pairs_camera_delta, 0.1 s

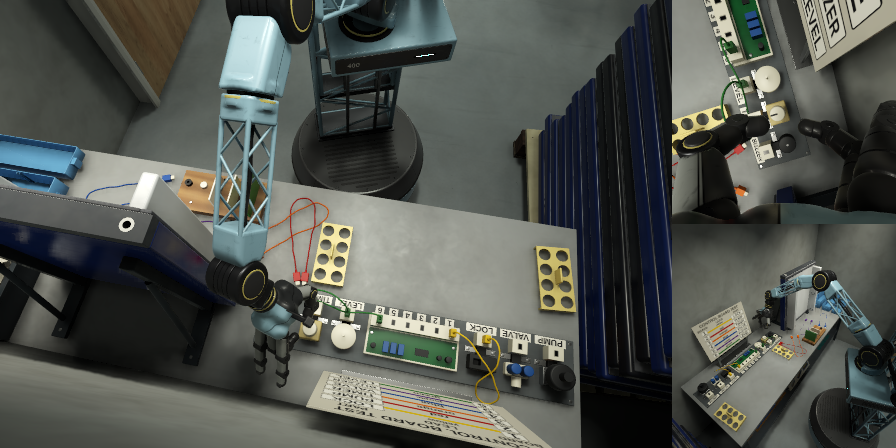R -78 239 938, 35 51 78, -50 81 -30, 34, tips 0 -30 158, 30 122 159, 0 28 160, -30 125 157. Base. Camera 1140, -3 -37 -93

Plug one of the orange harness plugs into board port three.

position x=-3 y=-1 z=+2 rotation rx=-0.1 ry=-0.9 rz=+0.4 grip=-1 thumb thumb_x=+0 thumb_y=+0 thumb_z=-1 index index_x=+0 index_y=+4 index_z=-4 middle middle_x=+0 middle_y=+0 middle_z=+0 ring ring_x=+0 ring_y=+0 ring_z=+0 | base forward=+0 left=+0 turn_left=+0.0
